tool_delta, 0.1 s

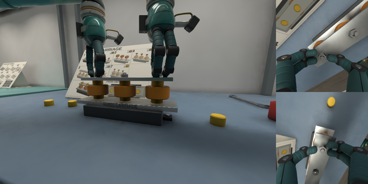R 49 -1 239, 0 100 0, 1 0 -100, 21, tips 0 -20 129, 12 19 130, -12 19 131. L -117 -1 286, 0 100 0, 52 0 -85, 21, tips 0 20 129, 12 -19 131, -12 -19 130. Base. Camera 100, 0 14 99, 100 0 0

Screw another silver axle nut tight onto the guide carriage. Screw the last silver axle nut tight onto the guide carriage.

R500500500500500443499t500500500i500500500m500500500 L501501499500501443500t500500500i500501500m500500500
